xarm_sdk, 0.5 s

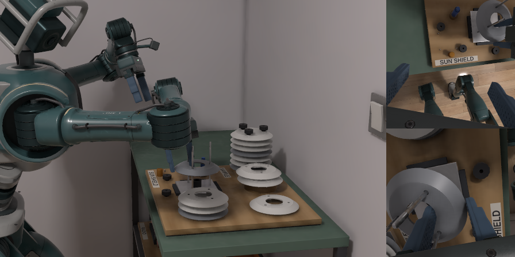R 414 -88 91, 17 -1 -99, -98 5 -17, 43. L 344 110 240, 28 -29 -92, -38 -91 17, 110. Base. Camera 77 -1545 582, 24 94 -25, 97 -24 0
right.set_servo_cartesian([413.6, -87.9, 91.0, -170.3, 0.0, -93.1])
right.set_gripper_position(329)
left.set_servo_cartesian([343.8, 110.2, 239.8, 169.4, -21.2, -18.7])
left.set_gripper_position(850)
base.move(0.0, 0.0, 0.0)

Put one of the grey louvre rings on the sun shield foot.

right.set_servo_cartesian([413.1, -87.7, 53.6, -170.2, 0.1, -93.1])
right.set_gripper_position(213)
left.set_servo_cartesian([343.8, 110.3, 240.0, 169.4, -21.2, -18.7])
base.move(0.0, 0.1, 0.0)
